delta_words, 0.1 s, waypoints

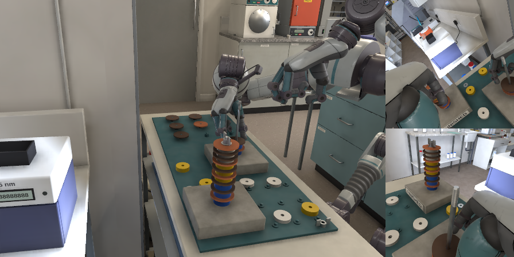R 146 413 914, 32 90 -29, -68 0 -73, 43, tips 22 14 153, 22 101 155, 9 55 93. L 267 244 755, 0 100 0, 99 0 13, 28, tips 25 -25 133, 25 -92 135, 8 -55 93. Camera 506, 1 39 92, 100 -3 0

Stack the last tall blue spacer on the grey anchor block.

R left 33 up 11 away 41 tipleft 1 close 2t500502500i500498500m500500500 L right 0 tipaway 0 open 1t500500500i500499499m500501499
